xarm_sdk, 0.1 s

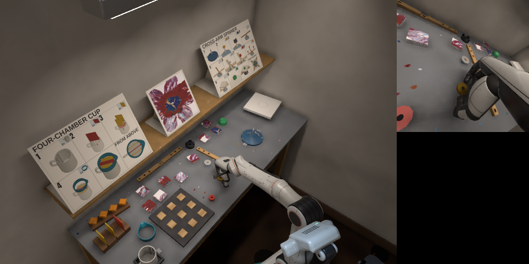R 629 -34 798, 0 0 -100, 97 -26 0, 28, tips 23 32 155, 23 100 156, 9 62 106, -14 57 94, -30 56 85. Base. Camera -181 663 2202, 59 -40 -70, -55 -83 0
arm.set_servo_cartesian([629.0, -34.4, 798.0, -180.0, 0.0, 75.0])
arm.set_gripper_position(173)
arm.move_thumb(23.3, 32.1, 154.9)
arm.move_index(23.4, 100.2, 155.7)
arm.move_middle(9.1, 62.0, 105.6)
arm.move_ring(-14.2, 57.0, 94.0)
arm.move_little(-30.1, 55.6, 84.7)
base.move(0.0, 0.0, 0.0)

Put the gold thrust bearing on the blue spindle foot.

arm.set_servo_cartesian([628.6, -34.2, 795.8, -179.9, 0.1, 75.0])
arm.set_gripper_position(165)
arm.move_thumb(23.8, 34.6, 154.9)
arm.move_index(23.4, 99.4, 156.4)
arm.move_middle(9.1, 62.0, 105.7)
arm.move_ring(-14.4, 57.0, 94.3)
arm.move_little(-30.4, 55.7, 84.2)
